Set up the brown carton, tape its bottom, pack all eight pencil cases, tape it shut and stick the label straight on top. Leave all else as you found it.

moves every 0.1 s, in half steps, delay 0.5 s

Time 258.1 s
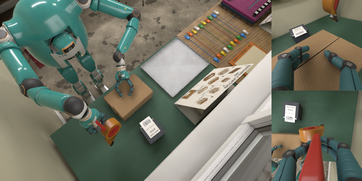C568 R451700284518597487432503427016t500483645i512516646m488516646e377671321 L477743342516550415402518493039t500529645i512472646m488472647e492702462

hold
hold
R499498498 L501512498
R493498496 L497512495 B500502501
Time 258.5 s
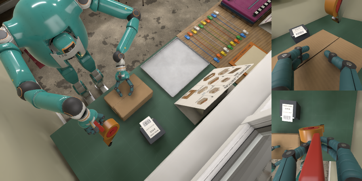C568 R449702284518597487430503428016t500483645i512516646m488516646e374672319 L477743342516550415402518493039t500529646i512472646m488472647e492703462

R489498493 L492512492m500499500 B501504502
R487498493501502498500 L490512491 B501505503
R484498492 L487512488502502501500 B502506504
R476500488500502500500 L483512485 B502507504
R475498485 L481512485 B502508504
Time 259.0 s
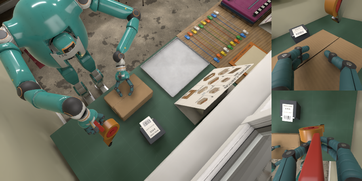C568 R449702284518597487431503428016t500483645i512516646m488516646e374672319 L477743342516550415402518493039t500529646i512472646m488472647e492703462

R473498485500502500500 L478512482502502499500 B502510505
R469498484 L475512479 B502511506
R465498483501504498500i500486494m500489497 L473514478502502501500 B503512507
R462498480 L469514477502502501500e492510469 B503512507
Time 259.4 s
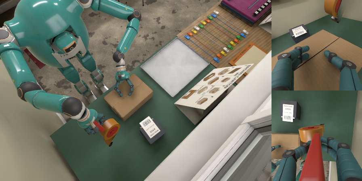C568 R449702284518597487431504428016t500483645i512516646m488516646e374674318 L477744342516550415402518493039t500529645i512472646m488472647e493704462

R461498477500504500500 L467514475502502499500m500500501 B503513508
R459498477 L465512474504502499500m500501500 B503514508
R456498478500504500500 L464512472504502501500t500505500 B503515508
R454498478 L462514471502504501500 B503516509
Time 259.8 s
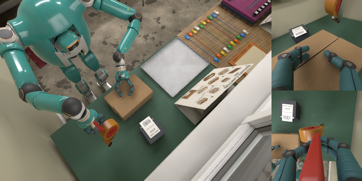C568 R448702284518597487431503428016t500483645i512516646m488516646e375676317 L477743342516550415402518493039t500529645i512472646m488471646e495706461

R453498475500504500500 L460514471 B504516509
R453498475e458502485 L460514473502504499500t500504501e484512460 B504516509
R451500475501504498500 L460512471e485508461 B504516509
R451498475501504498500 L460514471502504501500e482510460 B503516509
